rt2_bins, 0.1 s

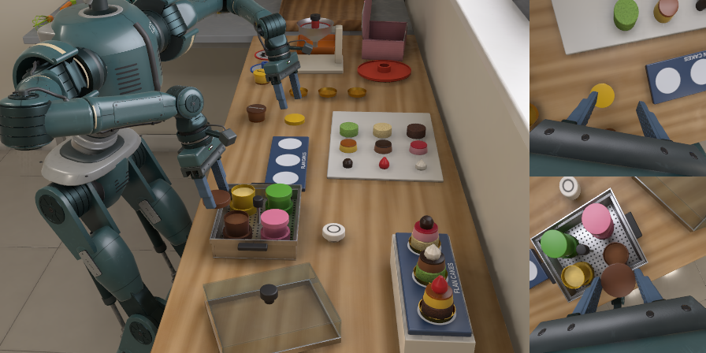R 428 -211 116, 25 3 -97, 8 -100 -1, 57. L 351 352 81, 26 -4 -97, -11 -99 1, 69. Base. Camera 1038 -1208 838, -38 77 -51, 90 43 -4

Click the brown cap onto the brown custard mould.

0 128 128 128 128 128 128 146 126 134 127 128 129 132 96 128 128 128
